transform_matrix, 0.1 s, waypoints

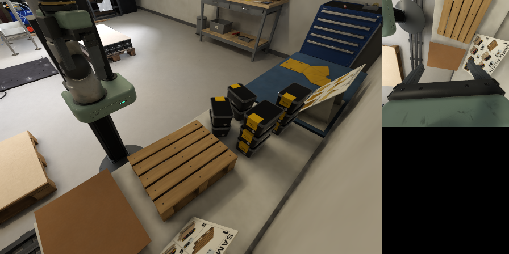R 452 -36 1277, 9 -9 -99, 95 31 6, 110. Base. Camera 918 -110 1484, -50 47 -73, 68 74 0
matrix: -0.300 0.949 0.092 0.452 0.948 0.308 -0.085 -0.036 -0.109 0.062 -0.992 1.277; gripper: 0.110
base: 0.000 0.000 0.000

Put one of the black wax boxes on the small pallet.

matrix: -0.300 0.949 0.093 0.451 0.948 0.308 -0.086 -0.036 -0.110 0.062 -0.992 1.276
base: -0.001 0.078 0.002
